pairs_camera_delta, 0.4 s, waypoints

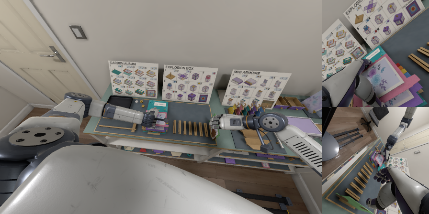R 325 110 594, 6 25 97, -99 -8 8, 60, tips 15 9 125, 21 84 125, 4 84 125, -12 85 122, -27 87 109. L -38 91 803, 3 55 83, -13 83 -55, 96, tips 15 19 119, 21 -116 119, 4 -113 120, -12 -112 119, -28 -108 100. Base. Head 21 55. Camera 771, 0 -58 -82

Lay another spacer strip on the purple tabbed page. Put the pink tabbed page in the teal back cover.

R: position x=+0 y=+0 z=+0 grip=-1 thumb thumb_x=+0 thumb_y=+0 thumb_z=+0 index index_x=+0 index_y=+0 index_z=+0 middle middle_x=+0 middle_y=+0 middle_z=+0 ring ring_x=+0 ring_y=+0 ring_z=+0 little little_x=+0 little_y=+0 little_z=+0 | L: position x=-5 y=+20 z=-8 rotation rx=+0.6 ry=+0.5 rz=-0.4 thumb thumb_x=-1 thumb_y=-4 thumb_z=+1 index index_x=+0 index_y=+5 index_z=+3 ring ring_x=+0 ring_y=+4 ring_z=+1 little little_x=+0 little_y=+0 little_z=+0 | head pan=-0.1 tilt=+0.0
